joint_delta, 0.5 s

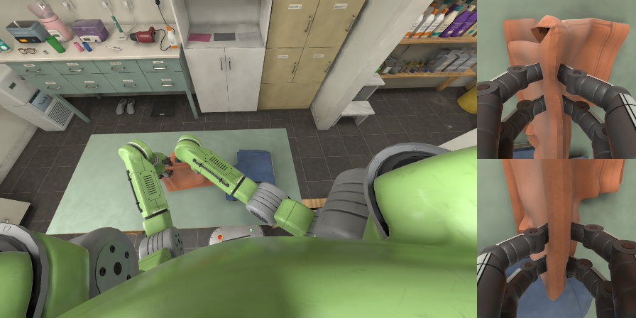R joints -43 -12 67 45 27 -111 83, 447 92 162, 21 -2 -98, 98 -8 21, 4, tips 18 -6 146, 18 14 145, -18 9 147, -18 -10 146. L joints 12 -25 52 83 142 121 -58, 463 263 163, 21 -2 -98, 97 -9 21, 4, tips 18 4 146, 18 -16 146, -18 -13 146, -18 7 146. Torso joints 841. Base. Head -12 63. Camera 95 -11 867, 44 -9 -89, -20 -98 0

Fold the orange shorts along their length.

R486467543531487471524496t500528482i500464478m500458470r500538474 L508471528545501518486496t500473482i500539476m500540473r500462472 B500500500
